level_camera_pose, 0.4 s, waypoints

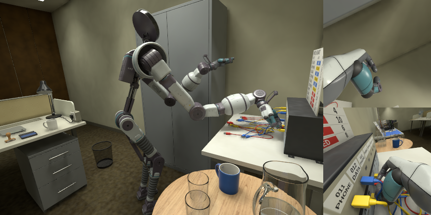R 701 403 911, 47 75 -46, -72 3 -69, 0, tips 20 44 132, 27 73 137, 9 56 79. L 591 -30 1351, 79 -18 -59, -60 0 -80, 7, tips 24 -39 133, 26 -78 135, 9 -54 93. Base. Camera 1251, -2 24 97, 100 7 0
R675601478547575454428503431000t500500500i500500500m500500500 L648493588579482441440500420007t500500500i500500500m500500500 B500500500

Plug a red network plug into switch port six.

R677602477547575454428502431005t506496501i500503499m499499516 L649493588579482441440500420007t500499500m500501500
